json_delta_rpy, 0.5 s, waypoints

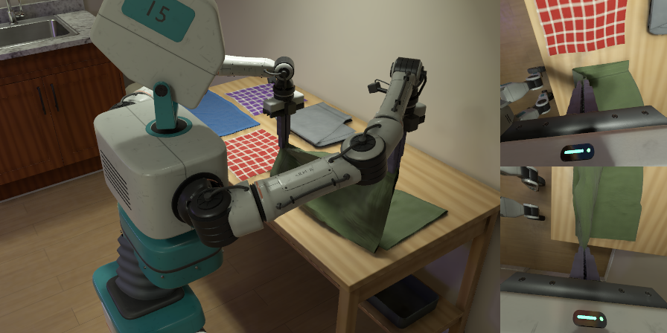R 591 -184 1072, 0 0 -100, 100 2 0, 2. L 557 253 951, 0 0 -100, 100 2 0, 4. Base. Camera -296 -944 1771, 44 73 -53, 85 -53 -2

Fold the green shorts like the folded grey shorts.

{"right": {"position": {"x": -15.1, "y": -6.1, "z": 0.0}, "rotation": {"roll": 0.0, "pitch": 0.0, "yaw": -0.6}, "grip": 0.01}, "left": {"position": {"x": -10.5, "y": -6.1, "z": -0.3}, "rotation": {"roll": 0.1, "pitch": 0.0, "yaw": -0.5}, "grip": 0.01}, "base": {"forward": 11.3, "left": 0.0, "turn_left": 0.9}}
